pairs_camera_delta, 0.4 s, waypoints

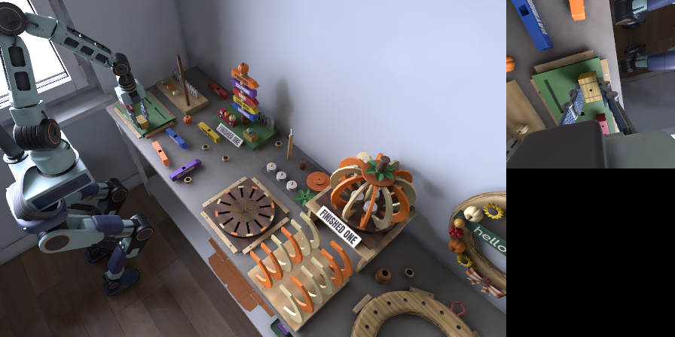R -488 -210 1458, 2 62 78, -77 51 -39, 34. Base. Camera 1053, -1 -62 -78

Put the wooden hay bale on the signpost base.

position x=+0 y=+2 z=+3 grip=-12 | base forward=+0 left=+0 turn_left=+0.0
